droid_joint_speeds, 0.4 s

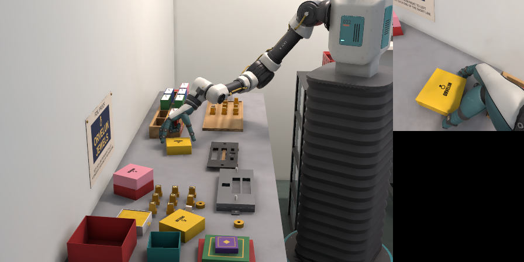R joints 4 37 85 21 -49 61, 499 -493 34, 31 28 -91, 65 -76 0, 96, tips 15 -12 123, 24 106 124, 6 106 125, -10 40 66, -21 39 60. Torso joints 387. Base. Camera 1996 630 738, -77 -54 -34, -57 82 0

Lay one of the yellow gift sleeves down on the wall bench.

[0.00, 0.00, 0.00, 0.00, 0.00, 0.00, 0.12, 0.000, 0.026, 0.002, 0.000, -0.024, 0.003, 0.000, -0.022, 0.000, 0.000, 0.000, 0.000, 0.000, 0.000, 0.000, 0.000, 0.000, 0.000, 0.000]
